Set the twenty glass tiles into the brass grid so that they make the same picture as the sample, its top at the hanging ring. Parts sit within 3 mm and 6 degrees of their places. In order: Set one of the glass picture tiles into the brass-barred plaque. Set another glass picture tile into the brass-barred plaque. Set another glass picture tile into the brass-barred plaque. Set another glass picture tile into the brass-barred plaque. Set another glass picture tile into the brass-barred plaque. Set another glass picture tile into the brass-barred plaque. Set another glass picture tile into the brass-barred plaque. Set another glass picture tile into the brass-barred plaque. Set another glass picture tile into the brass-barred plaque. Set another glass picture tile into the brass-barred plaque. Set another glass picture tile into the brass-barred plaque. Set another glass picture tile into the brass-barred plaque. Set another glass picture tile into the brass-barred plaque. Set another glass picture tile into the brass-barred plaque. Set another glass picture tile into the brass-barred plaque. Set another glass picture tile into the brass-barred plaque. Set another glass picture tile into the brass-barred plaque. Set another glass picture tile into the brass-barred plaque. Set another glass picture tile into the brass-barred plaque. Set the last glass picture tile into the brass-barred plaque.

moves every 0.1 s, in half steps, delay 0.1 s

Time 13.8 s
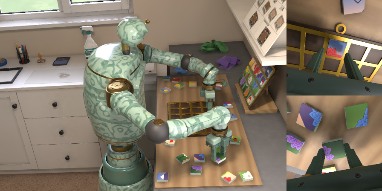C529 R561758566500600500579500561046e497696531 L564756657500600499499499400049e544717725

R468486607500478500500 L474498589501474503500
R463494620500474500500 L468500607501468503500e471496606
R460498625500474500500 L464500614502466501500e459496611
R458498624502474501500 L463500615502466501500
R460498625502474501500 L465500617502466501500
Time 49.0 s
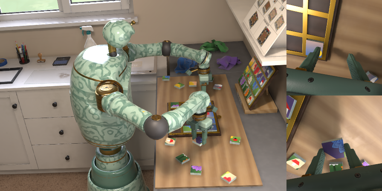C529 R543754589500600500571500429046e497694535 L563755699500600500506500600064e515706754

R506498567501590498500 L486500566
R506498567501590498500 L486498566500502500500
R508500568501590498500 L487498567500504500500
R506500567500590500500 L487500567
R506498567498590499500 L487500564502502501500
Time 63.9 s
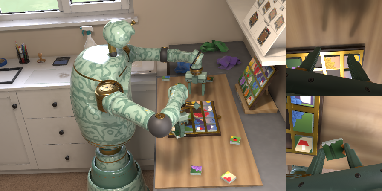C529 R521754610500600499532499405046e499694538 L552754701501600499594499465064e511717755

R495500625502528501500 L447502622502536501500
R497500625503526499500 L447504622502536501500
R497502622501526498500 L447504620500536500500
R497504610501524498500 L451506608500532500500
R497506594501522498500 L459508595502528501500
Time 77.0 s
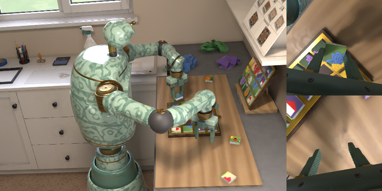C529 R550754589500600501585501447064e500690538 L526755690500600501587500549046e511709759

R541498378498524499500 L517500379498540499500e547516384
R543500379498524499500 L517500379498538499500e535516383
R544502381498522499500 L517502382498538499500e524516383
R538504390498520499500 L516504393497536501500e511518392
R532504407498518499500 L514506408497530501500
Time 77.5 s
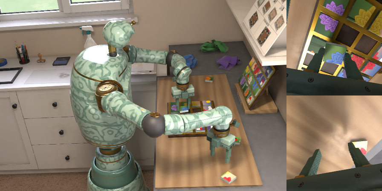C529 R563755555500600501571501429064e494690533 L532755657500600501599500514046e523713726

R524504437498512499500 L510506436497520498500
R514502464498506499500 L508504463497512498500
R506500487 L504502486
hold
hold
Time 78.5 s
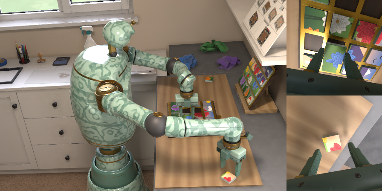C529 R569756540500600500564500423064e497691535 L535756641500600500600500497046e523716711

hold
hold
R496516502 L500510500500502500500
R494534506 L502522501
R494540506 L501526498
R496536502 L500524500
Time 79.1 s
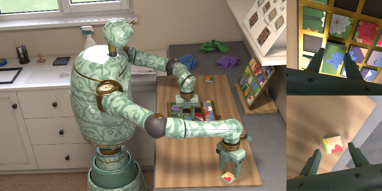C529 R569760541500600500563500423064e497693535 L535759642500600500600500496046e523717711

R497524501 L500518500
R499512502500500500480 L500512500
R499504502 L500506500
L499504502500500500503
hold
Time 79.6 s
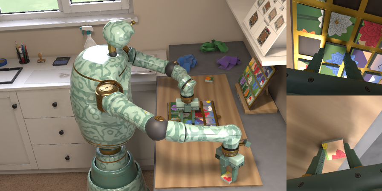C529 R568766541500600500563500423046e497696536 L535763641500600500600500496046e521721711

L500500500
hold
hold
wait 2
R500486500 L498484499
R499470502 L499468502
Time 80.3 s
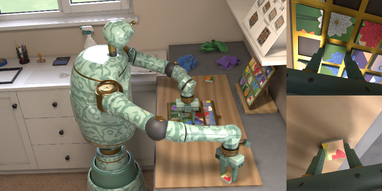C529 R568765541500600500564500423046e497696536 L535763642500600500600500496049e521721711

R496458514500498500500 L502458508500498500500e509474505
R495454532500494500500 L506458520500494500515
R493460561500488500500 L515474544500486500500
R490472590500484500500 L526490569500480500500
R486484613500480500500 L538500595500472500500
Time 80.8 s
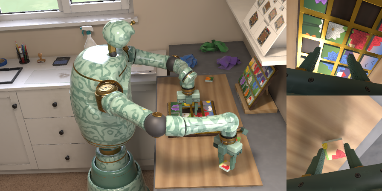C529 R567755551500600500568500427046e496691535 L538755648500600500600500504064e524714716

R483494625500476500500 L546500614500464500500e486500597
R483498630500476500500 L548500622502462501500e479500597
R483498632502476501500 L547500624502462501500e475496592
R483498632502476501500 L549500623502462501500e469494586
R481498631502476501500 L549500623500462500500e467492578
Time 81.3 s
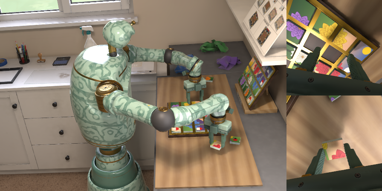C529 R562754582500600499582500442046e503690541 L549755677500600500594500533064e519714741

R483498630502474501500 L549500623501462498500e465492570
R483500630500474500500 L549500623503462499500e467494559
R484498631501476498500 L549500623502462501500
R483498630503476499500 L549500623500462500500
R481498631502476501500 L549498623501462498500
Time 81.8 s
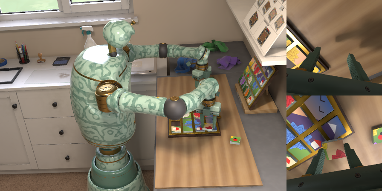C529 R556754621500600499594500465046e515690559 L563755715499600499573501568064e510712759

R483500630500476500500 L548500622503462499500
R483500630501474498500 L549500623503462499500
R482500627503476499500 L549502621501464498500
R484502616503478499500 L543506607501466498500
R487504599500482500500 L536508592501472498500
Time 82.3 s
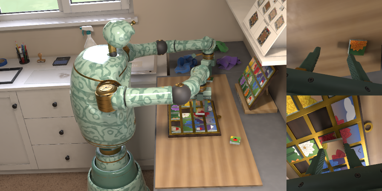C529 R551754653500600500599500486046e523690587 L575755746499600499548501588064e506709765

R492504568500486500500 L526506565503480499500
R495502539501492498500 L517502538503488499500
R497500517 L508500514
L502500501501498498500
hold
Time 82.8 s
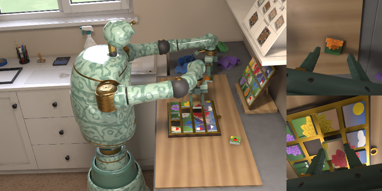C529 R549755670500600500600500497046e522691604 L581756762499600500532500595064e509707762

hold
hold
L500498500
R499500497
R498500496
hold
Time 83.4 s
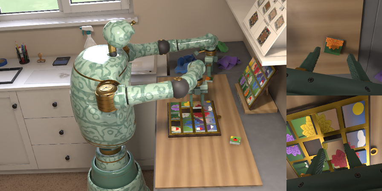C529 R549756670500600500600500497046e522691603 L581757762500600500532500595064e509707762

hold
hold
R499508502 L497516498
R501520503 L493534496500502500500
R501524503500498500500 L494540499
R499522502 L497536501
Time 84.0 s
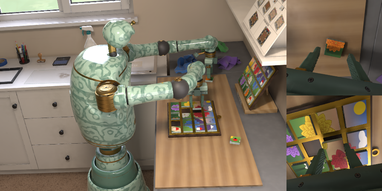C529 R549758670500600500600500496046e522693603 L580760761500600500533500595064e508709762

R497516501 L498526499
R498512499 L498512499500500500480
L498504499
R500502500500500500503
hold
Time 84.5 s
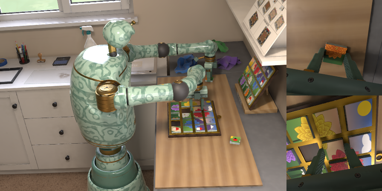C529 R549762670500600500600500497046e522695604 L580766762500600500533500595045e508712761

R498500499
hold
hold
hold
R500484500 L498484499
R500468500 L497468498
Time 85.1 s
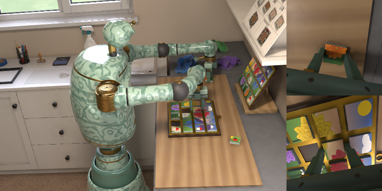C529 R549762670500600500600500497049e522695604 L580766761499600500533500595046e508712762

R500460496500502500500 L493456489501504498500
R502462489500502500515 L484454472500508500500
R513476475500502500500 L470460445500516500500
R520492459500504500500 L458470419500524500500
R528498442500506500500 L447482398499532502500
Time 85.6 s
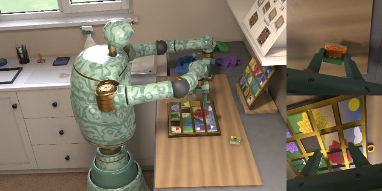C529 R550754668500600500600500496064e523690601 L577756755500600501539499592046e505709765

R533500434500508500500 L439492384499536502500
R536500428500508500500 L435498379499536502500
R536498428500508500500e498506452 L435500379499538502500
R536498428500508500500 L435500379499538502500
R536500428500510500500 L433498378499538502500
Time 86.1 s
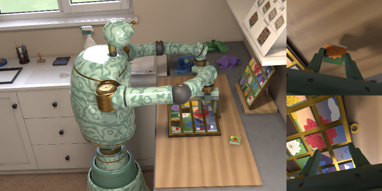C529 R561754648500600500599500488064e523690588 L560754721501600501569499572046e504710766

R537500427498510499500 L435498379499538502500e530512458
R536500426498508499500 L436498377497538501500e535514446
R536498428500508500500 L436498377497536501500e538510437
R536498428500508500500 L435498379499536502500e542506427
R536500428500508500500 L435498379499538502500e541504417
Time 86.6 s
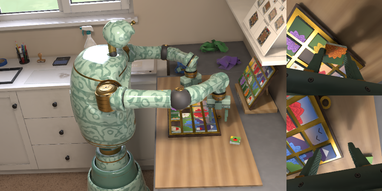C529 R572754629500600500598500480064e521690578 L543754688501600500590499544046e513713754

R536500428500508500500 L437498380499538502500e537504408
R536500428498508499500 L437500380500536500500e530506399
R533502429498508499500 L437502385498536499500e524508395
R531502437500508500500 L442504395497534501500e513510401
R528504447500506500500 L450506409499528502500e505512410
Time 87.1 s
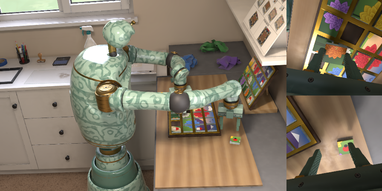C529 R582755609500600500596500473064e520691573 L527755655501600501600499510046e523714728

R520504463498504499500 L465504434499520502500
R511504478 L479502462498512499500
R503500490 L490500485
L498500496
hold
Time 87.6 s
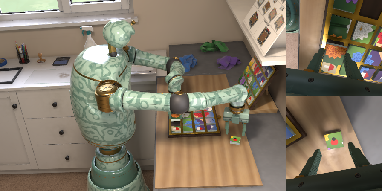C529 R587756602500600500595500470064e520692574 L521756642501600500600499497046e523715713

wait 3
R499498502
hold
R499498502
hold
hold
R501516505500502500500 L498512499
R504534509500504500500 L498524496
R504542509 L497526498
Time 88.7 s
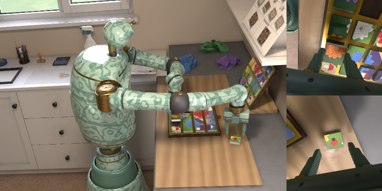C529 R587756602500600500595500470064e521693575 L521756642501600500600499497046e523716713

R502538504 L498524499
R499524502501500498500 L500518500
R498512499501500498480 L498514499
L498508499
L500504500500500500503
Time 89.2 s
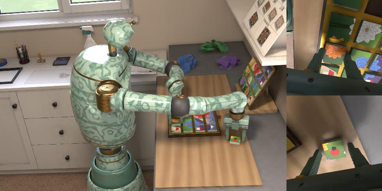C529 R588765604500600500595500468062e521698577 L521763642500600500600500497046e521721712

hold
hold
hold
R500484500 L497484501
R499468502500502500500 L499468502e507480500
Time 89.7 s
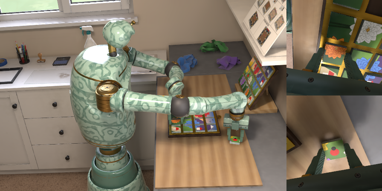C529 R587765603500600500595500468046e521698577 L521764642500600500600500497049e521722712

R492458509500504500500 L499458509
R483456520500510500500 L500456519500502500540
R473460537500520500500 L508460545500502500540
R461470553500528500500 L514466574500500500540
R450484568500534500500 L518476602500500500526e492488598
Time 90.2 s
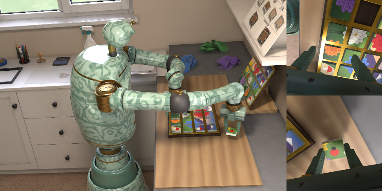C529 R584756608500600500592500460046e520692574 L521754647501600500600499496084e524714717

R443494575500540500500 L521484620e480498614
R440498576500542500500 L523486628e469496621
R442498577500542500500 L525484629e456490619
R441498579500542500500 L525482629e445488614
R438500579502542501500 L524482631e438488607
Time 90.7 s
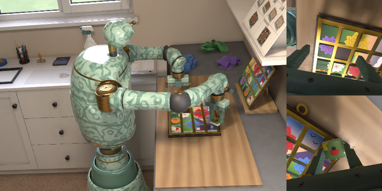C529 R569754627500600500571499430046e520691574 L527749679501600499600499496110e517711748

R439500578502542501500 L524482631e431488599
R442500577500542500500 L526482630e427484589
R441498579501542498500 L524480631e425484578
R439498578501542498500 L525480632e424486568
R439498578500542500500 L524482631
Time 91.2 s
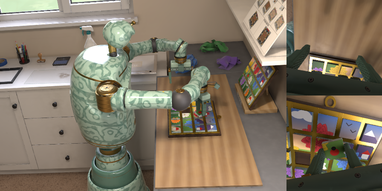C529 R552754649500600500538500408046e522694582 L533743714500600499600500496110e497708774

R442502577500540500500 L525484629
R447504568500536500500 L522488618501498498500
R453506558502532501500 L519492600
R468504541502524501500 L513496571
R481502524500514500500 L507498542
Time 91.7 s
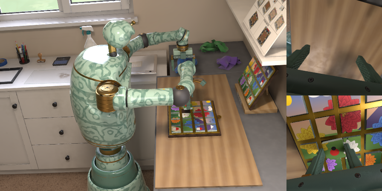C529 R536755669500600500501500400046e523698596 L539739749500600499600500497110e480703785

R492502509 L504498521
R496500502
hold
hold
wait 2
L498500496
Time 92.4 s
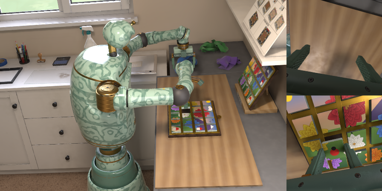C529 R534755671500600500497500400046e523699600 L540739753500600500600500497110e478703786

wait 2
L500498500
hold
R501500498
R500510496500502500500
R500520496
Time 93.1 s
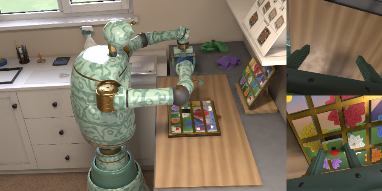C529 R534755671500600500497500400046e523699599 L540739752500600500600500497110e479703786

R499524497
R498524499
R498518499
R500510500
R500506500
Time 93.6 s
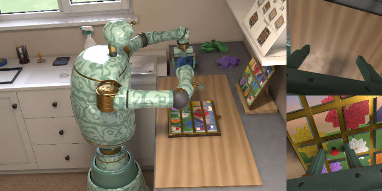C529 R534762670500600500496500400046e522702599 L540739752500600500600500497110e479703786

R498504499500500500503
R498502499
hold
hold
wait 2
R500484500
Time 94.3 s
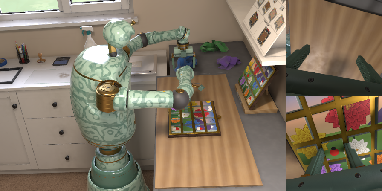C529 R534763671500600500496500400049e522703599 L540739752500600500600500497110e479703786

R500466500
R500458500500494500500
R501456503500486500540
R505456508500470500540
R510458511500452500540e500470512
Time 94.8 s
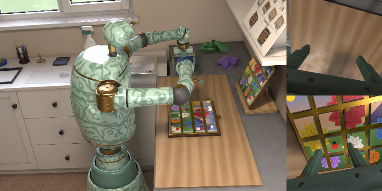C529 R535753671500600500505500400075e523697599 L540739752500600500600500497110e479703786

R515456514500434500522
R517446518500422500500
R518428520500416500500
R518410520499414502500
R516402519499414502500
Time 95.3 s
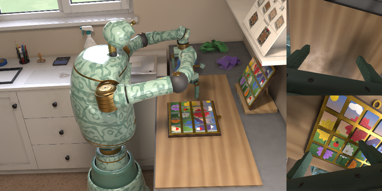C529 R539737676500600500567500426110e522685604 L540739752500600500600500497110e479703786

R516402519502416501500
R516412517502422501500
R512426514500434500500
R507448511500452500500
R506470506500472500500
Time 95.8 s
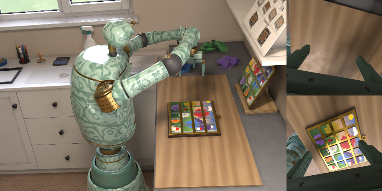C529 R543714680500600500599500487110e516667613 L540739752500600500600500497110e479703786

R502486501500486500500
hold
hold
R500500500
hold
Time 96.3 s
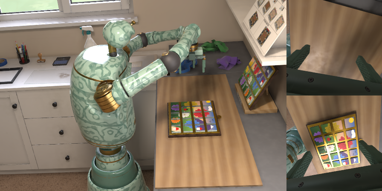C529 R544711681500600500600500497110e514664615 L540739752500600500600500497110e479703786

hold
hold
hold
hold
hold
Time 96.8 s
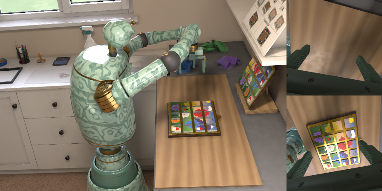C529 R544712681500600500600500497110e514664615 L540739752500600500600500497110e479703786

done
